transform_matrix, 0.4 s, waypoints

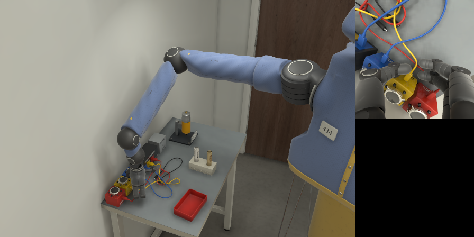R 525 -697 30, -11 -21 -97, 47 85 -24, 15, tips 0 -19 158, 15 18 160, -15 18 159. Base. Camera 1133 431 1243, -50 -67 -54, -79 61 -2
matrix: -0.877 0.467 -0.114 0.525 0.481 0.851 -0.211 -0.697 -0.002 -0.240 -0.971 0.030; gripper: 0.015; thumb: 0.000 -0.019 0.158; index: 0.015 0.018 0.160; middle: -0.015 0.018 0.159
base: 0.000 0.000 0.000

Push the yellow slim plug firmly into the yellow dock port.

matrix: -0.877 0.467 -0.114 0.525 0.481 0.851 -0.211 -0.697 -0.001 -0.240 -0.971 0.030; gripper: 0.001; thumb: 0.000 -0.012 0.159; index: 0.015 0.011 0.160; middle: -0.015 0.011 0.160
